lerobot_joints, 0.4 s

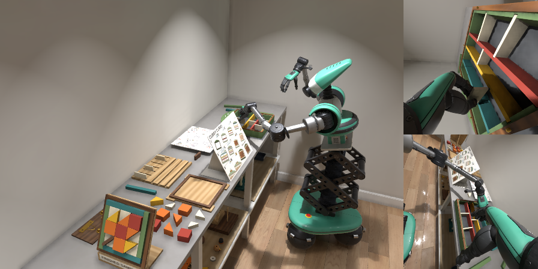R joints 86 55 -18 125 106 -107 18, 365 -178 306, -1 0 -100, 61 79 -1, 96, tips 15 -12 123, 21 106 124, 4 106 125, -13 107 122, -28 104 102. L joints 83 29 -63 82 74 -52 -58, 683 15 86, 62 -1 -79, 1 100 -1, 3, tips 16 -37 125, 24 -55 126, 6 -55 126, -10 -42 58, -21 -41 53. Torso joints 158. Base. Camera -16 2275 1089, 37 -82 -43, -91 -41 0
{"right_j1.pos": 85.8, "right_j2.pos": 54.7, "right_j3.pos": -17.8, "right_j4.pos": 125.3, "right_j5.pos": 105.8, "right_j6.pos": -107.1, "right_j7.pos": 17.7, "right_grip.pos": 100, "right_thumb_x.pos": 15.1, "right_thumb_y.pos": -12.1, "right_thumb_z.pos": 123.1, "right_index_x.pos": 21.1, "right_index_y.pos": 105.7, "right_index_z.pos": 124.2, "right_middle_x.pos": 4.0, "right_middle_y.pos": 106.4, "right_middle_z.pos": 125.3, "right_ring_x.pos": -12.5, "right_ring_y.pos": 106.8, "right_ring_z.pos": 121.6, "right_little_x.pos": -28.1, "right_little_y.pos": 104.4, "right_little_z.pos": 102.2, "left_j1.pos": 83.2, "left_j2.pos": 28.7, "left_j3.pos": -63.1, "left_j4.pos": 82.2, "left_j5.pos": 74.0, "left_j6.pos": -51.6, "left_j7.pos": -57.6, "left_grip.pos": 3, "left_thumb_x.pos": 15.6, "left_thumb_y.pos": -37.0, "left_thumb_z.pos": 124.5, "left_index_x.pos": 23.8, "left_index_y.pos": -54.8, "left_index_z.pos": 125.9, "left_middle_x.pos": 6.0, "left_middle_y.pos": -55.1, "left_middle_z.pos": 125.5, "left_ring_x.pos": -9.7, "left_ring_y.pos": -41.9, "left_ring_z.pos": 57.7, "left_little_x.pos": -21.3, "left_little_y.pos": -40.8, "left_little_z.pos": 53.0, "t1.pos": 158.4, "forward.pos": 0.0, "left.pos": 0.0, "turn_left.pos": 0.0}

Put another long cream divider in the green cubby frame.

{"right_j1.pos": 85.8, "right_j2.pos": 54.7, "right_j3.pos": -17.8, "right_j4.pos": 125.3, "right_j5.pos": 105.8, "right_j6.pos": -107.1, "right_j7.pos": 17.7, "right_grip.pos": 100, "right_thumb_x.pos": 14.9, "right_thumb_y.pos": -12.0, "right_thumb_z.pos": 123.1, "right_index_x.pos": 21.1, "right_index_y.pos": 105.6, "right_index_z.pos": 124.3, "right_middle_x.pos": 3.9, "right_middle_y.pos": 106.3, "right_middle_z.pos": 125.3, "right_ring_x.pos": -12.6, "right_ring_y.pos": 106.7, "right_ring_z.pos": 121.6, "right_little_x.pos": -28.2, "right_little_y.pos": 104.3, "right_little_z.pos": 102.2, "left_j1.pos": 82.2, "left_j2.pos": 29.1, "left_j3.pos": -62.5, "left_j4.pos": 81.7, "left_j5.pos": 76.4, "left_j6.pos": -51.0, "left_j7.pos": -61.9, "left_grip.pos": 0, "left_thumb_x.pos": 17.5, "left_thumb_y.pos": -45.5, "left_thumb_z.pos": 121.9, "left_index_x.pos": 23.0, "left_index_y.pos": -49.1, "left_index_z.pos": 124.1, "left_middle_x.pos": 6.3, "left_middle_y.pos": -50.7, "left_middle_z.pos": 123.8, "left_ring_x.pos": -9.8, "left_ring_y.pos": -42.4, "left_ring_z.pos": 57.0, "left_little_x.pos": -21.0, "left_little_y.pos": -40.8, "left_little_z.pos": 53.2, "t1.pos": 158.5, "forward.pos": 0.0, "left.pos": -0.1, "turn_left.pos": 0.0}
